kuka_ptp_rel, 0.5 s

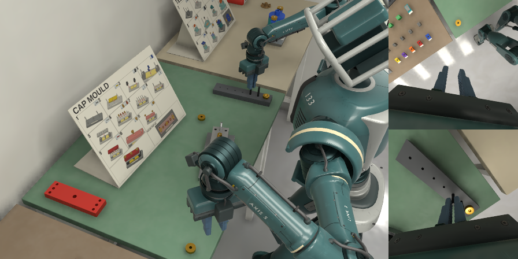R joints 111 74 -124 117 -91 75 -107, 379 -343 67, 0 0 -100, -51 -86 0, 7. L joints 72 112 -40 116 113 -116 -33, 220 479 301, 0 0 -100, -72 -70 0, 24. Torso joints 399. Base. Camera 61 967 1046, 29 -68 -68, -92 -40 1

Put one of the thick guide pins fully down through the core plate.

R: PTP_REL {A1 3.30, A2 -0.34, A3 3.40, A4 1.41, A5 3.68, A6 5.34, A7 1.29}
R: GRIP(0.0)
L: PTP_REL {A1 -0.04, A2 -0.06, A3 0.00, A4 -0.05, A5 -0.04, A6 0.00, A7 0.00}
